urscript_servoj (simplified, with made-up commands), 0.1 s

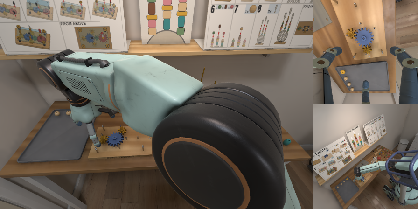R joints -50 24 69 -16 73 -84, 436 414 119, 13 3 -99, -72 69 -8, 125, tips 0 -70 147, 62 36 147, -61 35 147. Torso joints 28. Base. Head -3 42. Camera 105 206 518, 74 -4 -67, -5 -100 0
servoj([-0.8701, 0.4114, 1.1979, -0.2787, 1.2685, -1.4674])
rq_move(31)
set_thumb([0.000, -0.070, 0.147])
set_index([0.062, 0.036, 0.147])
set_middle([-0.061, 0.035, 0.147])
set_torso([0.028])
set_base([0.000, 0.000, 0.0000])
set_head([-0.0510, 0.7330])

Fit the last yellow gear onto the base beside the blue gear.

servoj([-0.8494, 0.3473, 1.2868, -0.3149, 1.2622, -1.4747])
rq_move(56)
set_thumb([0.000, -0.065, 0.147])
set_index([0.053, 0.030, 0.147])
set_middle([-0.052, 0.030, 0.146])
